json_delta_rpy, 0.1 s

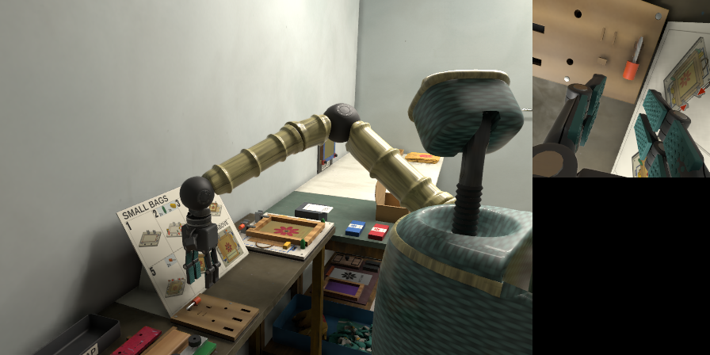R 630 183 62, -1 -1 -100, 95 31 -1, 45. Camera -182 784 595, 67 -70 -25, -72 -69 -1

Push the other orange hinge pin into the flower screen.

{"arm": {"position": {"x": -1.2, "y": 1.8, "z": -0.3}}}
